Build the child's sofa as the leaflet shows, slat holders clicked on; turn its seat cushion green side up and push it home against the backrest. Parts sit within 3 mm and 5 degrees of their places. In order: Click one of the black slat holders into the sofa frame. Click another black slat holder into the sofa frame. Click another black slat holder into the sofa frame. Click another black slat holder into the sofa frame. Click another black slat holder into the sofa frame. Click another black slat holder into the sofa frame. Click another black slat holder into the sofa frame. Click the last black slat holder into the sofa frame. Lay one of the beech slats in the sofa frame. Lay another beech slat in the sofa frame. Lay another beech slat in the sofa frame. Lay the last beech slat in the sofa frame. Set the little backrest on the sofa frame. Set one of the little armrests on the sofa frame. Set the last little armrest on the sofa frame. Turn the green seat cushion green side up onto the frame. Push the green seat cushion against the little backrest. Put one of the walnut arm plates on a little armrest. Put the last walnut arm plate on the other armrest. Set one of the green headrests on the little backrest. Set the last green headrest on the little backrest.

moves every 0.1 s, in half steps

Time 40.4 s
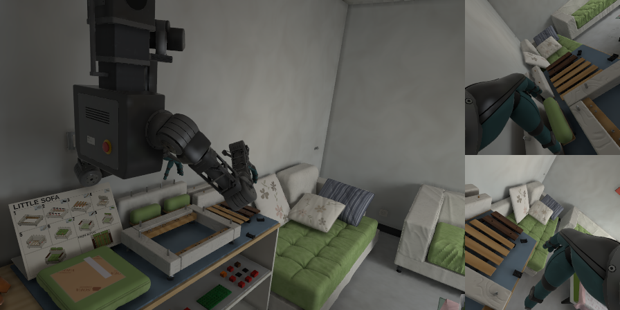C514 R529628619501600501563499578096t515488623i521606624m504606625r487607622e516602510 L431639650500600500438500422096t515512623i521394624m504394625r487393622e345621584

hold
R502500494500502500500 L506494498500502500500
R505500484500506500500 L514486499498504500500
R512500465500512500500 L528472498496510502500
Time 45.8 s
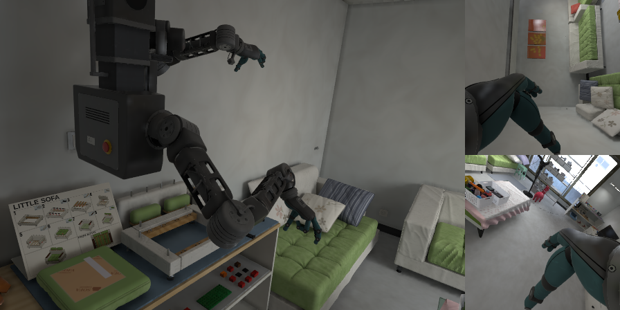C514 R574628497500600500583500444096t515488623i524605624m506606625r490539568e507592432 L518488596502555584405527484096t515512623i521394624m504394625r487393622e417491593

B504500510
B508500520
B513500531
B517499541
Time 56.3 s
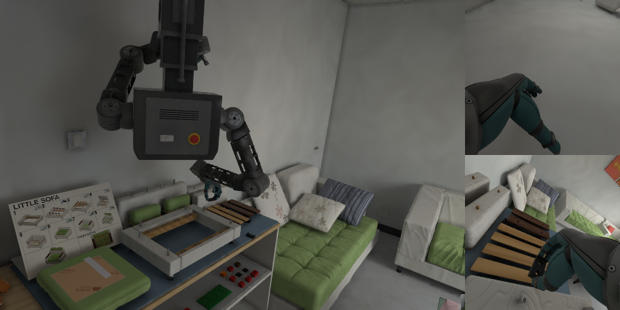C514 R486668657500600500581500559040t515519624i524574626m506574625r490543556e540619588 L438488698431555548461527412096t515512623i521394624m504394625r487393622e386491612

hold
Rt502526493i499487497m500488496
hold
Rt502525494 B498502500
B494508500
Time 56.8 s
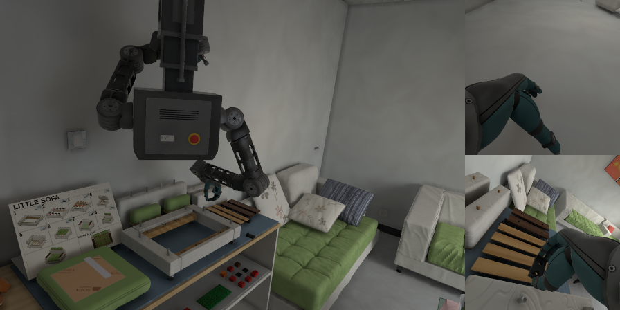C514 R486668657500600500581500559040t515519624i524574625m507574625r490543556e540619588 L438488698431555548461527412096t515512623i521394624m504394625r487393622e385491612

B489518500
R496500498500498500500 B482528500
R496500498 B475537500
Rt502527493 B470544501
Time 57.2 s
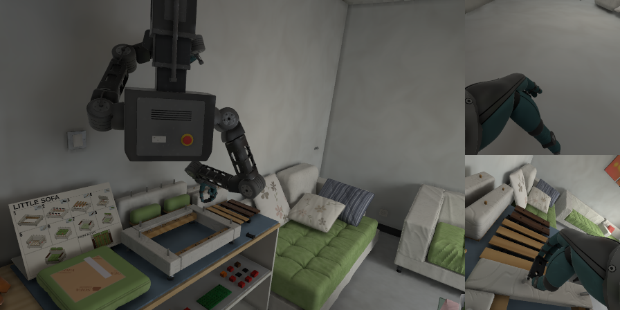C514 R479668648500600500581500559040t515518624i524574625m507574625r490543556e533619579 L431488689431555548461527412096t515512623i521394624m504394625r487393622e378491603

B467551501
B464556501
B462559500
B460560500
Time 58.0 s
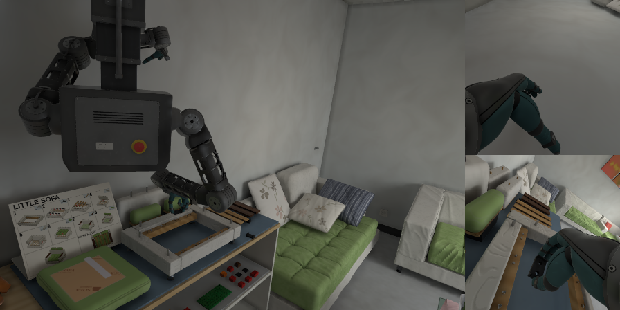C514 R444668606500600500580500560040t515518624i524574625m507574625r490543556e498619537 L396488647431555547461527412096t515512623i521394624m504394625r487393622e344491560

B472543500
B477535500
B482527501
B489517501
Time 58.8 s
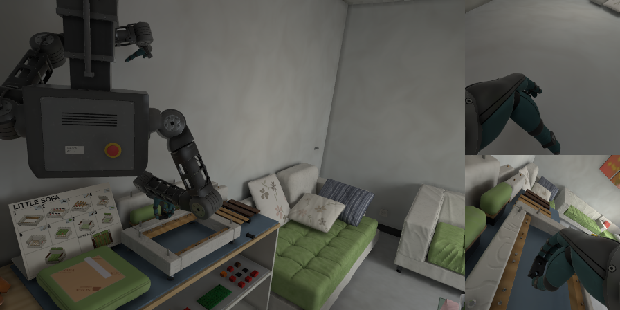C514 R432668590500600500580500560040t515518624i524574625m507574625r490543556e486619521 L384488631431555547461527412096t515512623i521394624m504394625r487393622e331491544

hold
Rt503527493
hold
hold
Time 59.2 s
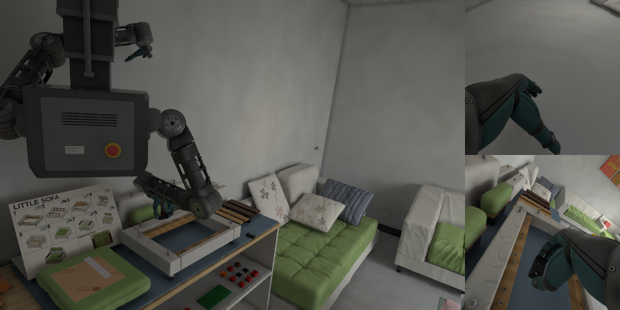C514 R431668590500600500580500560040t515518624i524574625m507574625r490543556e486619521 L384488631431555547461527412096t515512623i521394624m504394625r487393622e331491544

R486508497500490500500
R472516494500482500500
R458526491500472500500
R453530491500468500500
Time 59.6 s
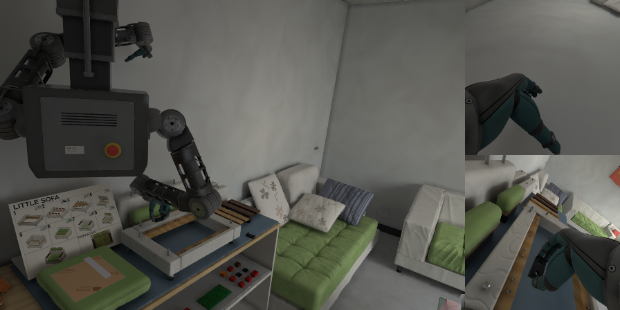C514 R427671589500600500573500568040t515518624i524574625m507574625r490543556e485619522 L384488631431555547461527412096t515512623i521394624m504394625r487393622e331491544

R458532491500472500500
R472528492500480500500
R486518497
hold
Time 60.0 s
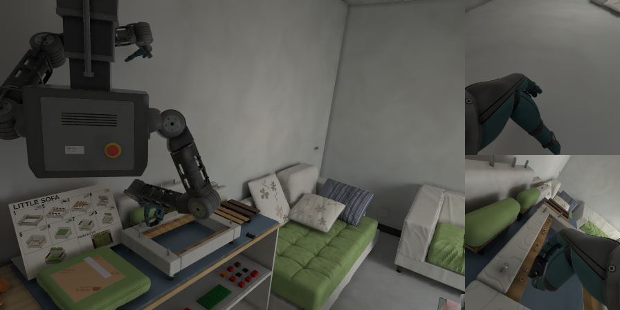C514 R420677588500600500562500578040t515518624i524574625m507574625r490543556e484619523 L384488631431555547461527412096t515512623i521394624m504394625r487393622e331491544

hold
hold
hold
R496504500
R492510499
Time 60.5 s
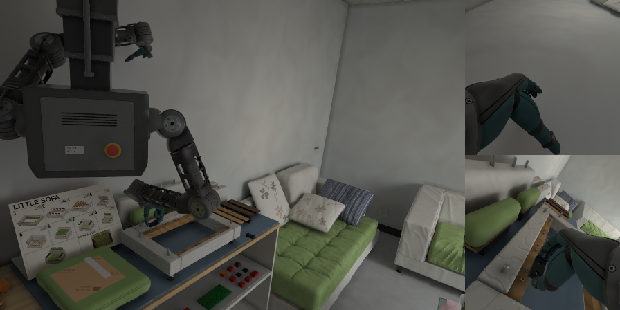C514 R420677588500600500562500578040t515518624i524574625m507574625r490543556e484619523 L384488631431555547461527412096t515512623i521394624m504394625r487393622e331491544

R484518497502500502500
R482524499
R484526499
R490524499e490504505
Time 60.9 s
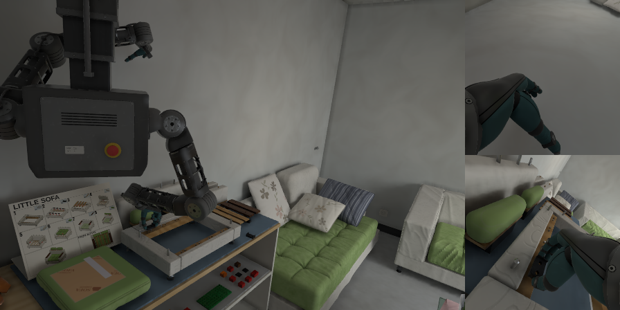C514 R417682587499600501562500578040t515518624i524574625m507574625r490543556e481621523 L384488631431555547461527412096t515512623i521394624m504394625r487393622e331491544

R496524498e496502506
R500524498
R500522500
R500522498
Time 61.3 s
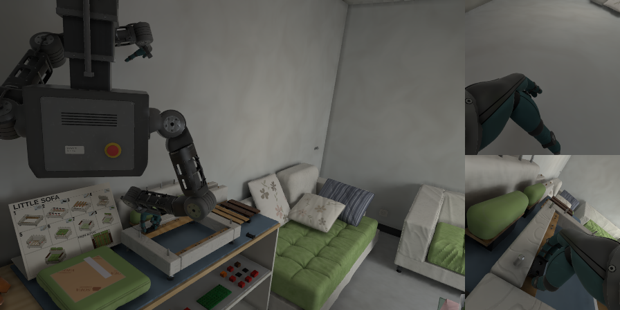C514 R416685587499600501562499578040t515518624i524573625m507573625r490543556e480621523 L384488631431555547461527412096t515512623i521394624m504394625r487393622e331491544

R500522498500500500500t504528492m499488497
R500520498t504530492i499487497
Rt504532491i499486497m499487497
Rt503533490i498484496m499485495
Rt503534490
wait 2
R502508496t502518496i500492498m500492498
R502502496t501500500i501500500m500499500
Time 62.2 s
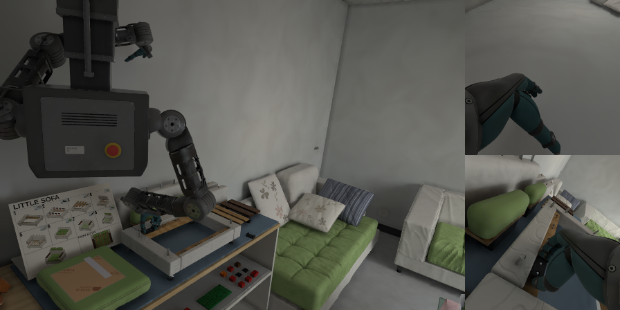C514 R416686588499600502562499578040t514518624i523573625m506573624r490543556e480621523 L384488631431555547461527412096t515512623i521394624m504394625r487393622e331491544

Rt500498500i500502500m500502500
Rt500496500i500504500m500504500
Rt500494500i499507500m500507500r500499502
Rt500494500i500508500m500508500r500498506
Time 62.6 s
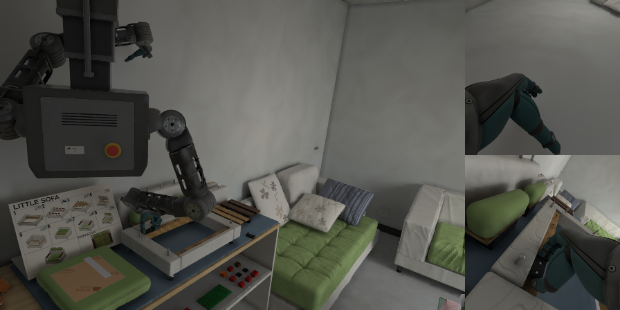C514 R416686587499600501562499578048t515515624i524577625m506577624r490543556e480621523 L384488631431555547461527412096t515512623i521394624m504394625r487393622e331491544

Rt500494500i500508500m500505500r500497507
Ri500506500m501503501r500498506
Rr500499505
R500496500t500499500
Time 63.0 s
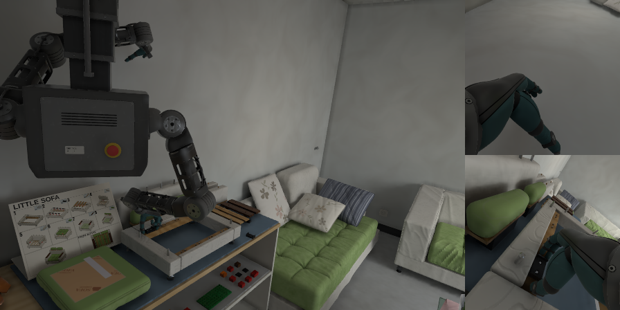C514 R417686587499600502562499578059t515509624i523585625m506581625r490540564e480621523 L384488631431555547461527412096t515512623i521394624m504394625r487393622e331491544

R500486500t500502500i500498500
R506474502500502500500i500497501
R520462505500506500500m500499500
R541460511500514500500i500498500
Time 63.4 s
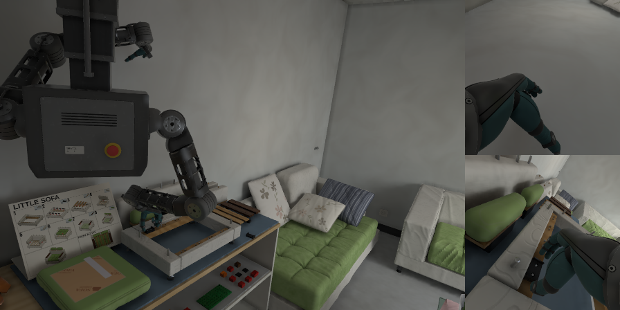C514 R418682588499600502564499577057t515511624i523583626m507583625r490540566e481621523 L384488631431555547461527412096t515512623i521394624m504394625r487393622e331491544

R563464516500522500500e532484498
R585472522500530500500
R601482525498534500500t500501500
R611490525498536500500
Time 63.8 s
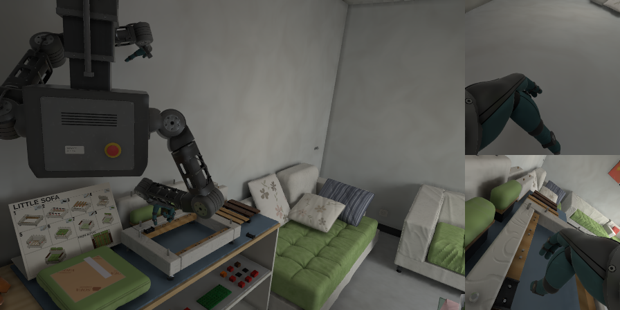C514 R434676592499600501577500564056t515511624i523582625m507582625r490540566e488617521 L384488631431555547461527412096t515512623i521394624m504394625r487393622e331491544

R615492526498538498500e535480490
R612490528500540498500e530480494
R612490528500540498500e526482494
R612492528500538498500e520484493
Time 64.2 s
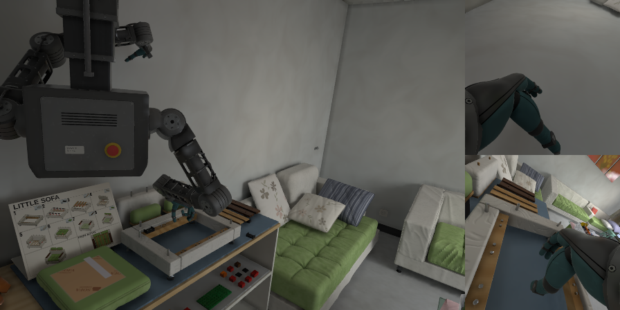C514 R456674597499600501591500541055t515512624i523582625m507582625r490540566e495613519 L384488631431555547461527412096t515512623i521394624m504394625r487393622e331491544

R614492528500538498500e518488495
R612492528500538500500e514490499
R613492526498540500500e510492505
R613492526498538500500e507494511
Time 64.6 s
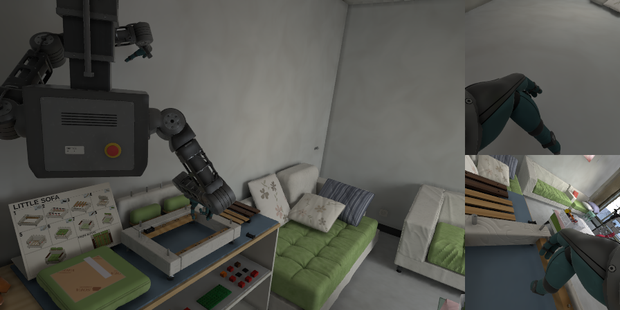C514 R479672603499600501599501515055t515512624i523582625m507582625r490540566e498611519 L384488631431555547461527412096t515512623i521394624m504394625r487393622e331491544

R612492528500538498500e507496516
R612492528500538498500e505498522
R612490528500538498500e504498528
R606490527500536500500e504498532
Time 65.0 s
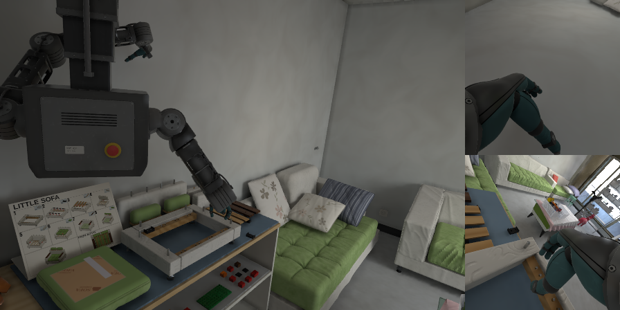C514 R499671608499600500600501492055t515512624i523582625m507582625r490540566e499610523 L384488631431555547461527412096t515512623i521394624m504394625r487393622e331491544

R595492522500532500500e504496534
R573494517500526498500
R549496511500518498500
R528498508500510498500
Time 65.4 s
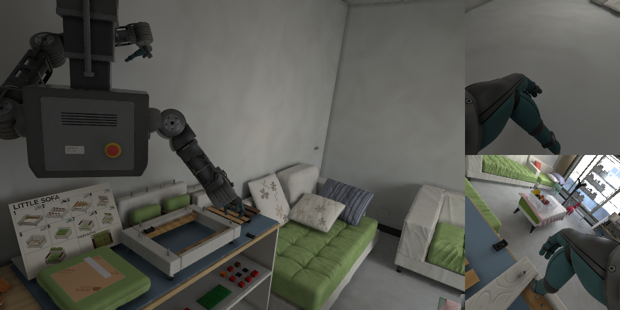C514 R517669612500600500595501470055t515512624i523582625m507582625r490540566e499610529 L384488631431555547461527412096t515512623i521394624m504394625r487393622e331491544

hold
R504500500
R500500500500500500500
R500500500
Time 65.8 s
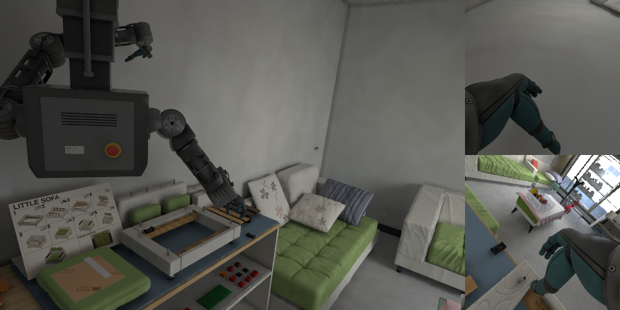C514 R519669613500600500595500468055t515512624i523582625m507582625r490540566e499609529 L384488631431555547461527412096t515512623i521394624m504394625r487393622e331491544

B501499500
B506491500
B514479500
B522465501
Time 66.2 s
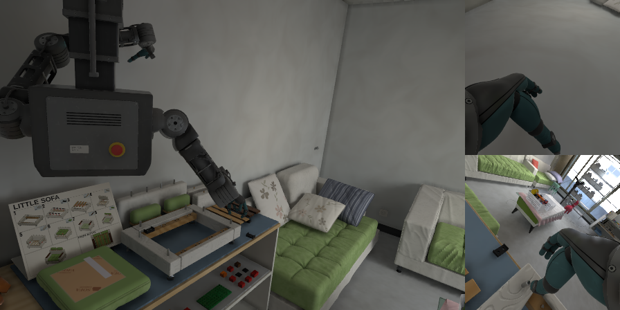C514 R522670617500600500595500468055t515512624i523582625m507582625r490540566e502610533 L387488635431555547461527412096t515512623i521394624m504394625r487393622e334491548

B527458501
B527459501
B522468500
B512482500
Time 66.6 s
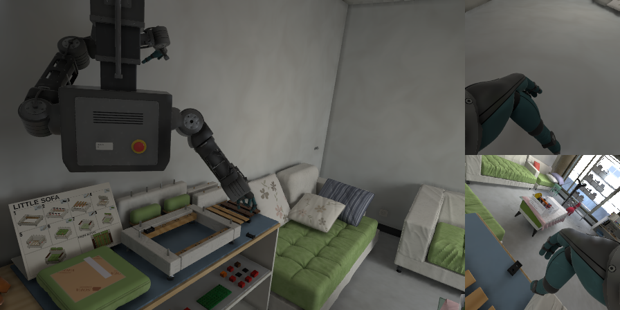C514 R534669632500600500595500468055t515512624i523582625m507582625r490540566e513609548 L398487650431555547461527412096t515512623i521394624m504394625r487393622e345491562

hold
hold
hold
hold
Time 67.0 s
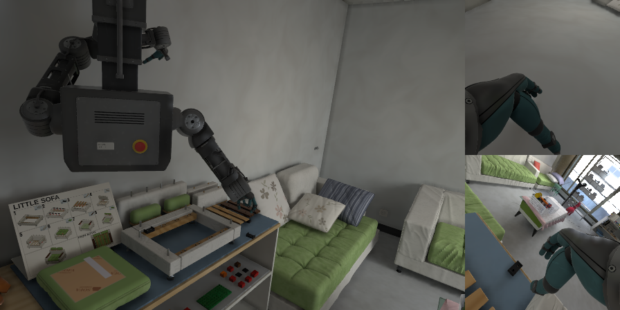C514 R534669632500600500595500468055t515512624i523582625m507582625r490540566e514610549 L398488650431555547461527412096t515512623i521394624m504394625r487393622e346491563

hold
hold
R508522503500506500500
R518546505500512500500
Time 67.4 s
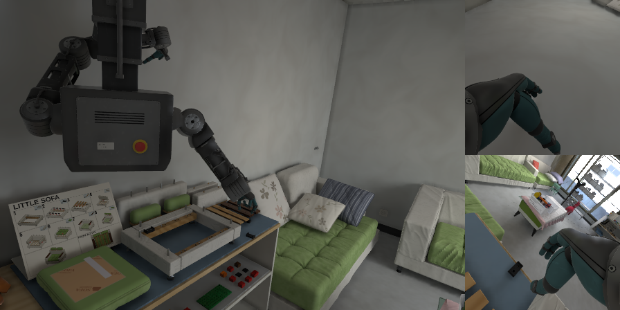C514 R535672632500600500594500466055t515512624i523582625m507582625r490540566e514610549 L399488650431555547461527412096t515512623i521394624m504394625r487393622e346491563

R528576508500520500500
R535594510500524500500
R539606513500526500500
R537604513500524498500
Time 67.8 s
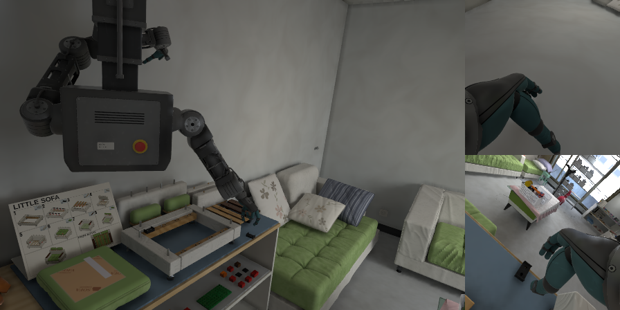C514 R542691635499600500587501451055t515512624i523582625m507582625r490540566e507613559 L399488650431555547461527412096t515512623i521394624m504394625r487393622e346491563

R528584508500518498500
R516558503500510498500
R508530501
hold
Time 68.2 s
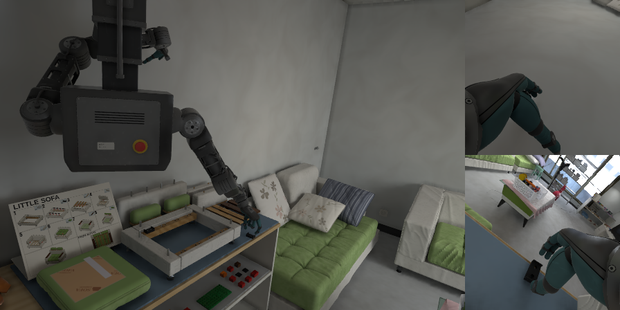C514 R545701635500600500584500445055t515512624i523582625m507582625r490540566e501613570 L399488650431555547461527412096t515512623i521394624m504394625r487393622e346491563

hold
hold
R502516502502500500500
R502530502
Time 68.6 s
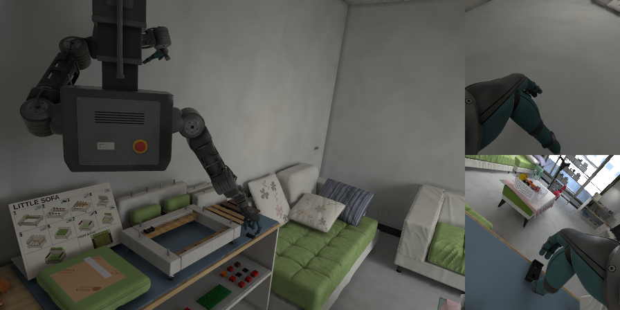C514 R546703636500600500584500445055t515512624i523582625m507582625r490540566e501613571 L399488650431555547461527412096t515512623i521394624m504394625r487393622e346491563

R500536502
R500528502
R500518500
hold
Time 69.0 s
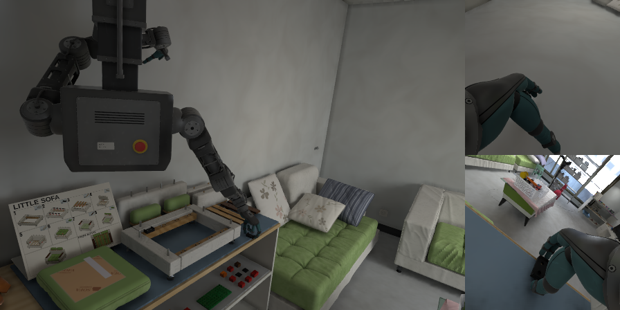C514 R545708636500600500584500446055t515512624i523582625m507582625r490540566e498612576 L399488650431555547461527412096t515512623i521394624m504394625r487393622e346491563

hold
Rt500506500i500494500m500494500
Rt500504500i500498500m500498499
Rt501517498i500492499m499492498r500501499
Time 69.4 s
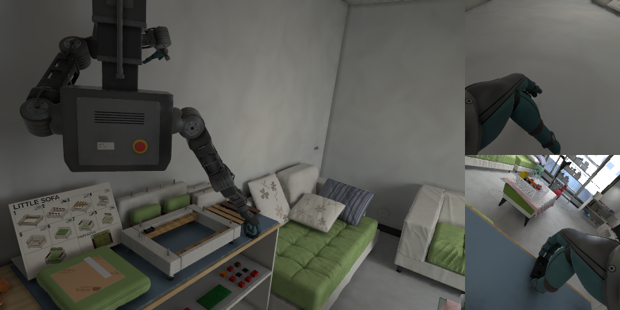C514 R545708636500600501584500446048t515516624i523578625m507578625r490540566e498612576 L399488650431555547461527412096t515512623i521394624m504394625r487393622e346491563

Rt500504500i500495500m500495500r500500501
Rt500498501m500496501r500500501
Rt500511498i500494499m500495499r500500499
Rt502530492i499488498m499489496r500500497
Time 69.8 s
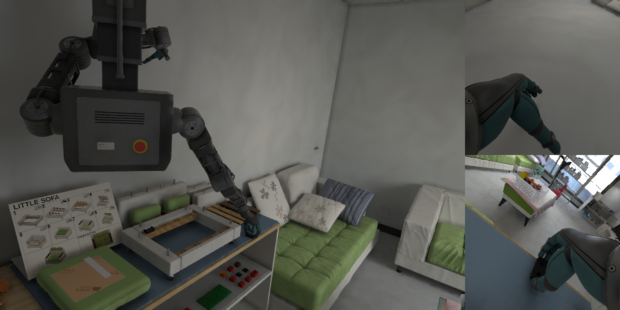C514 R546708636500600501584500446042t515518624i524575625m506575625r490540565e498612576 L399488650431555547461527412096t515512623i521394624m504394625r487393622e346491563

Rt504544484i498483496m499484494
Rt504540485i498482496m499483494r500500497
Rt505540485i498478495m500479493r500500497
hold
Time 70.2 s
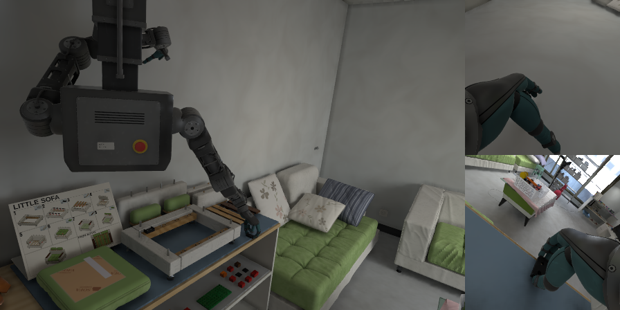C514 R546708636500600501584500446040t515521624i523576625m506576625r490540561e498612576 L399488650431555547461527412096t515512623i521394624m504394625r487393622e346491563

Rt504538486m500480494r500500497
Rt504536487i498481495m499482494
Rt503533489i498483496m499484495r500501497
R500494500t503529491i499485497m499486496
R500486500t503528492i499486497m499487496r500501498
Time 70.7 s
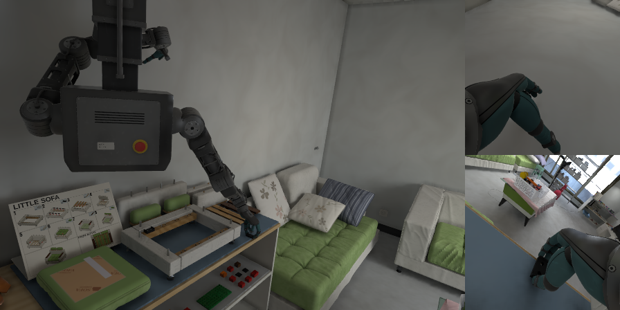C514 R545708636500600501584500446040t515520624i523575625m507575625r490541558e498612576 L399488650431555547461527412096t515512623i521394624m504394625r487393622e346491563

R496472500500496500500t502527492r500501498
R486458497500488500500t502526493
R474444494500480500500i499487498r500501499e537508426
R463436489500472502500
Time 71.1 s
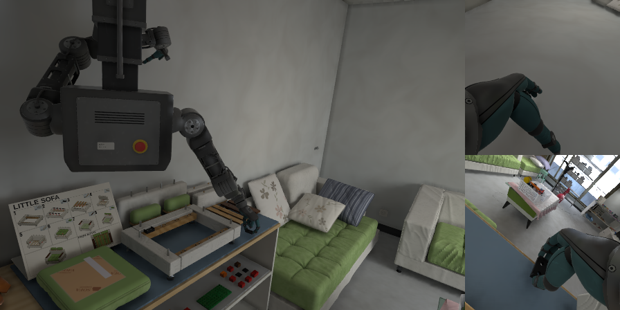C514 R543700635500600501588500452040t515520624i523575625m506575625r490542556e503614566 L398488650431555547461527412096t515512623i521394624m504394625r487393622e346491563

R455432489500466502500t502528492i499486497r500501500
R451434489500462502500t503529492i499485497m500486496
R447438488500460500500t503530491i499484497
R447440488500458500500
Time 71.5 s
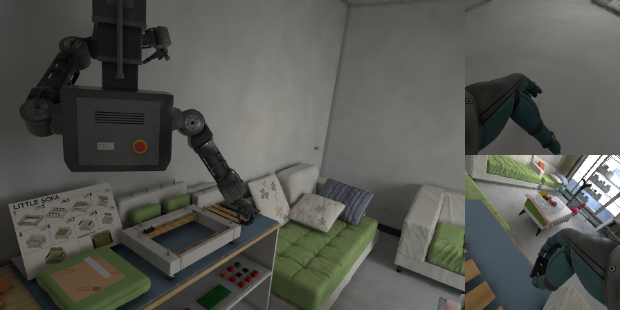C514 R533686633500600501597500475040t515520624i524575625m507575625r490543556e510612551 L398488650431555547461527412096t515512623i521394624m504394625r487393622e346491563

R447448488500458500500
R449458489498460502500
R447470490498460502500e528476468
R447482488500460502500e526476472
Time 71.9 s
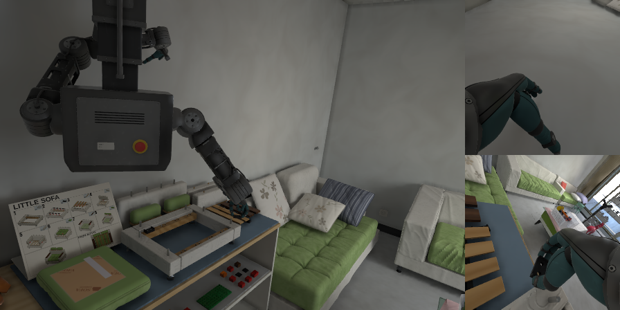C514 R524678631500600500600500500040t515520624i524575625m507575625r490543556e516609542 L399488650431555547461527412096t515512623i521394624m504394625r487393622e346491563

R447490488500460500500e524478474
R447496488500460500500
R447496490500460500500
R449496489500460502500
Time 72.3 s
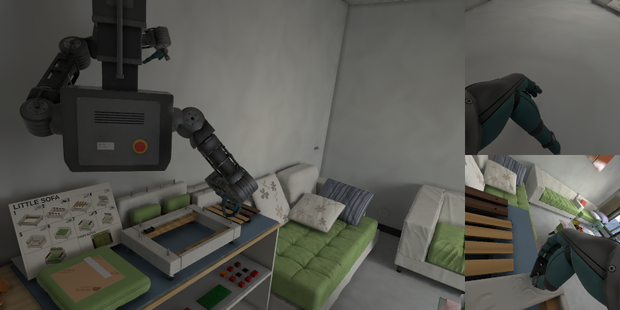C514 R511676628500600500595499532040t515520624i524575625m507575625r490543556e520605537 L398488650431555547461527412096t515512623i521394624m504394625r487393622e346491563

R447496488500458502500
R449496489500458500500
R449496489500460500500e522474495
R447496488500460502500e522474499
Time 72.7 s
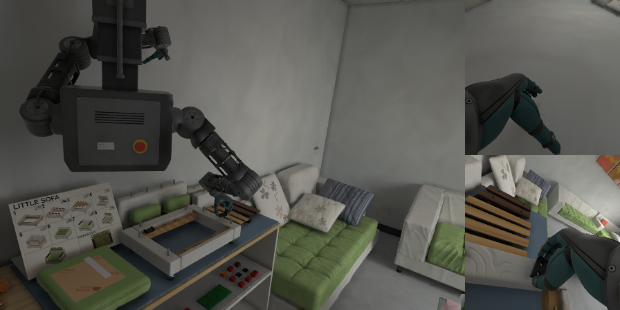C514 R501675626500600500582500557040t515520624i524575625m507575625r490543556e524600535 L399488650431555547461527412096t515512623i521394624m504394625r487393622e346491563

R451496491500462502500t503529492i498485497e520476499
R456498491502466500500e516482501
R464498494502474500500
R474498494500482500500
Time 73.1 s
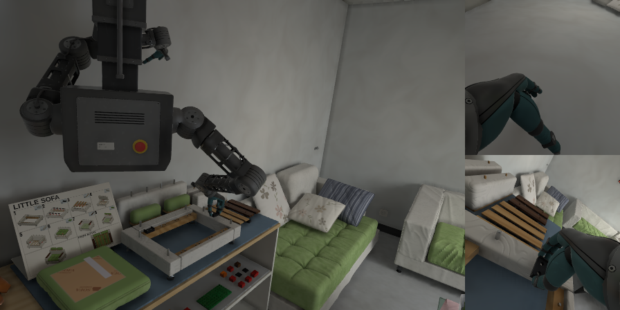C514 R492675624500600501566499575040t516520624i524575625m507575625r490543556e528596535 L398488650431555547461527412096t515512623i521394624m504394625r487393622e346491563

R486498497500490502500
hold
R500500500
R500500502500500500500
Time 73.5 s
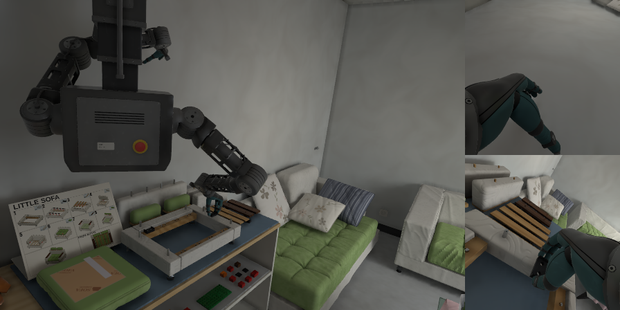C514 R490674623500600501563500578040t516520624i524575625m507575625r490543556e528596535 L399488650431555547461527412096t515512623i521394624m504394625r487393622e346491563

hold
R500500500 B499501500
B496506496
B490515489
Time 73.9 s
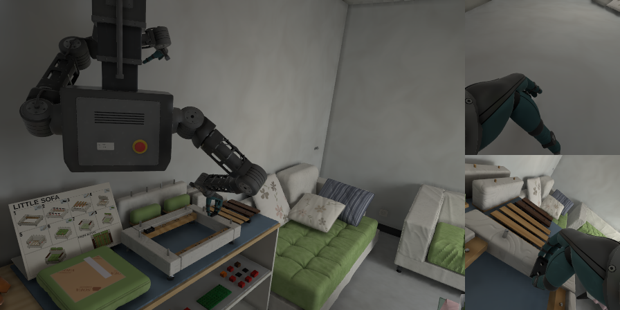C514 R490674623500600501563499578040t516520624i524575625m507575625r490543556e528596534 L399488649431555547461527412096t515512623i521394624m504394625r487393622e346491563

B482527481
B474538473
B468547467
B463552463
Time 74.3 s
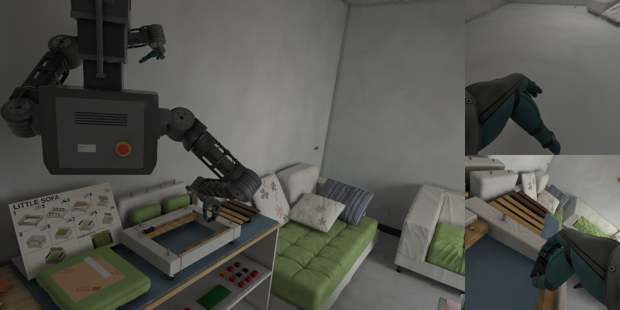C514 R488674608500600501567500574040t516520624i524575625m507575625r490543556e519596513 L398488639434555551456527414096t515512623i521394624m504394625r487393622e339491554

B460554461
B458553461
B458549462
B460544465
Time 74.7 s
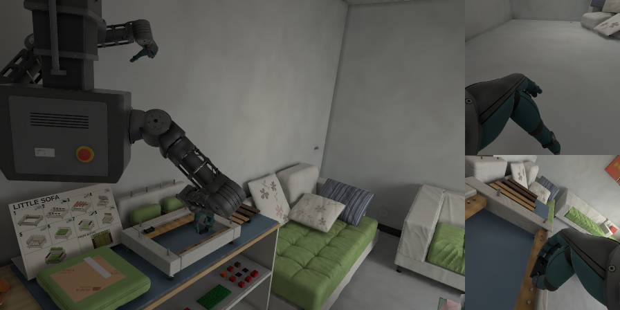C514 R480675572500600501575500566040t516520624i524575625m507575625r490543556e502596479 L395488615440555559446527420096t515512623i521394624m504394625r487393622e329491539

B466537470
B473528477
B482517485
B491508493
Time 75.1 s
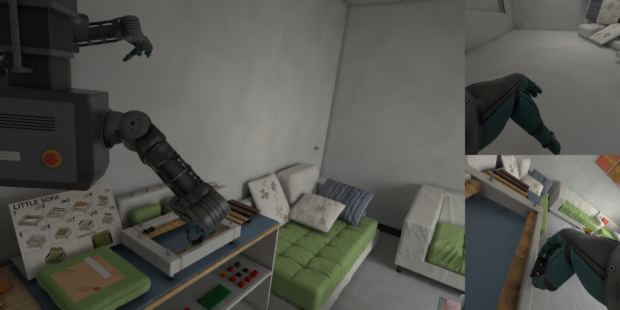C514 R476675551500600501580500560040t516520624i524575625m507575625r490543556e492596457 L394488600445555563441527424096t515512623i521394624m504394625r487393622e322491529

hold
hold
hold
hold
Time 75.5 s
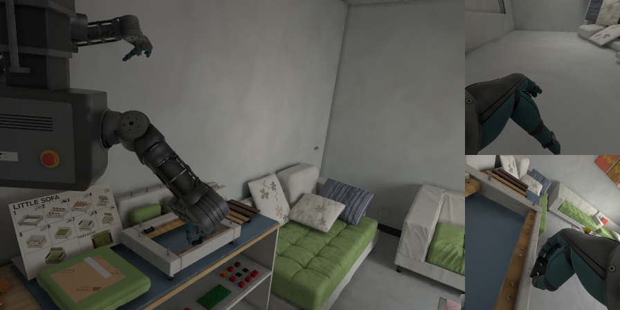C514 R476674551500600501580500560040t516520624i524575625m507575625r490543556e491596456 L394488600445555563440527424096t515512623i521394624m504394625r487393622e322491529

hold
R488500499500492500500
R474500498500482500500
R460500497498472500500
